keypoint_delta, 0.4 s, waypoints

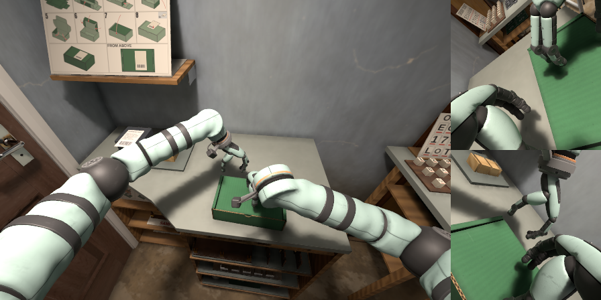R 70 467 326, -2 100 4, -6 -4 100, 52, tips 13 8 104, 18 72 105, 3 72 105. L 17 483 441, -16 99 -7, -97 -17 -19, 53, tips 12 -6 104, 19 -72 105, 3 -72 105. Base. Head 8 34. Camera 1367, -1 66 75, 100 2 0

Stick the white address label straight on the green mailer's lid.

R565480497516501528457496482t500508500i500491500m500494500 L356467483604522540562469573t500494500i499506500m500505500 B500500500
